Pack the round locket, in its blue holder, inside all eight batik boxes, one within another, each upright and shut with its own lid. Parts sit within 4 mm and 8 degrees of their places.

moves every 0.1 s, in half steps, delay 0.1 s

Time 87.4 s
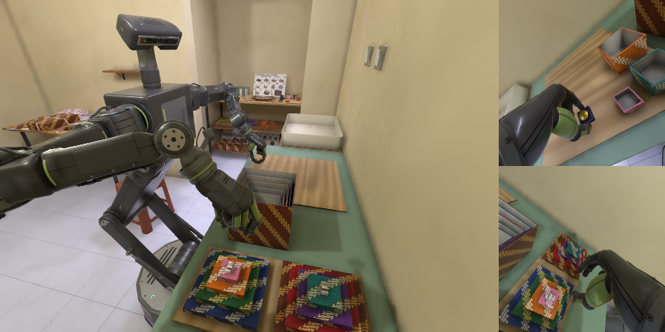C529 R493586341500600500597500475038t515520624i524574626m506573625r490540566l478539560e395550327 L508628500500600500403500524016t515475625i515431625m507456567r490458559l478459553e472558579

L483502421500502500500
L484502432
L484500449
L485500465
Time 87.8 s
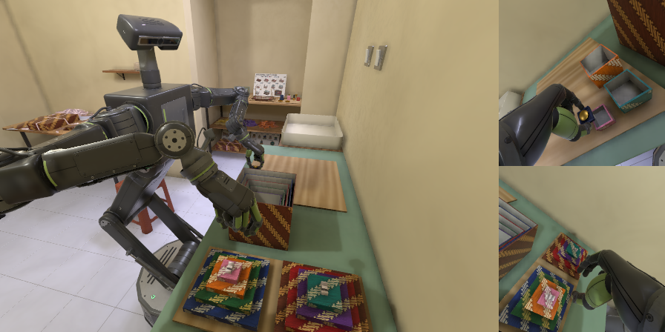C529 R493586340500600500597500475038t515520624i524574626m506573625r490540566l478539560e395550327 L506629486500600500403500525016t515475625i515431625m507456567r490458559l478459553e486561568

L488498481
L491498494
hold
hold
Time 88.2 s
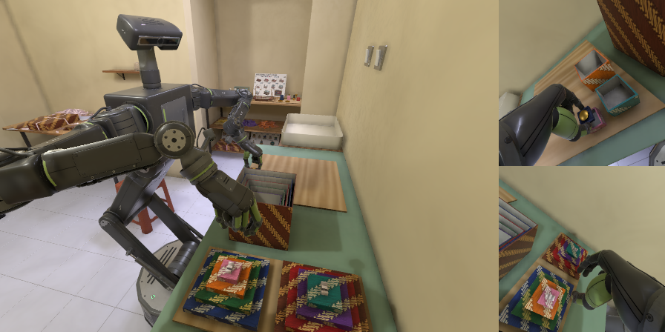C529 R493586340500600500597500475038t515520624i524574626m506573625r490540566l478539560e395550327 L503629482500600500403500525016t515475625i515431625m507456567r490458559l478459553e490564563

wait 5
L498498504
hold
hold
hold
L499504503
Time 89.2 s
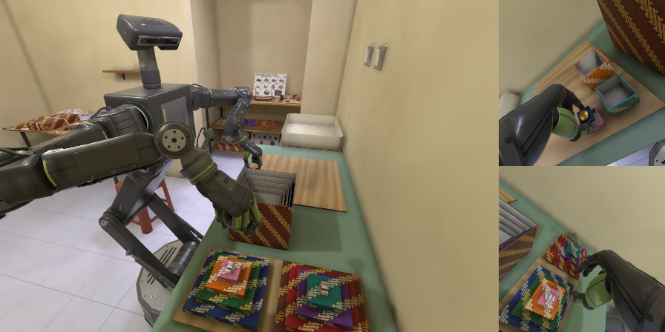C529 R493586340500600500597500475038t515520624i524574626m506573625r490540566l478539560e395550327 L503629482500600500403500525016t515475625i515431625m507456567r490458559l478459553e490564563

L498510504500498500500
L498512504
L499512503
L498512501
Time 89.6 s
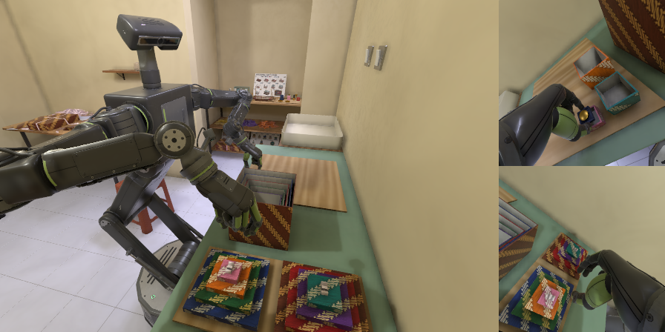C529 R493586340500600500597500475038t515520624i524574626m506573625r490540566l478539560e395550327 L503631482499600500403500524016t515475625i515431625m507456567r490458559l478459553e490565563

L498512501
L498510501
L497506502
hold
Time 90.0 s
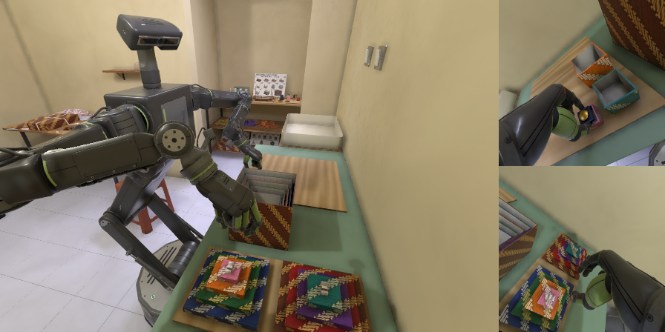C529 R493586340500600500597500475038t515520624i524574626m506573625r490540566l478539560e395550327 L503634482499600500403499524016t515475625i515431625m507456567r490458559l478459553e490566563

L499498503
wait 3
Lt500497499i501503499
Lt501500500i500501500
Lt500502500i500498500
